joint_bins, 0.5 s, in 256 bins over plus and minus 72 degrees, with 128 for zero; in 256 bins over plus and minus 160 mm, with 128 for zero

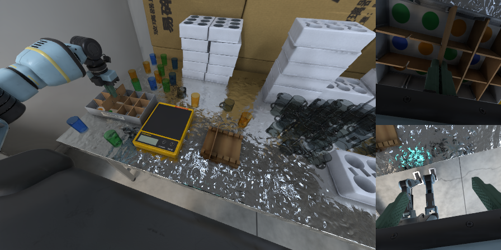R joints 155 61 -81 128 -52 108 -105, 327 -257 323, 0 0 -100, 0 -100 0, 110. L joints 110 60 -76 67 83 -92 9, 573 524 81, 0 0 -100, 6 -100 0, 2. Torso joints 340. Base. Head 18 52. Camera 208 23 474, 59 19 -79, 30 -95 0

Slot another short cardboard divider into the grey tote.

128 128 128 128 128 128 128 255 123 128 128 128 127 133 128 0 128 128 128 128 128 128
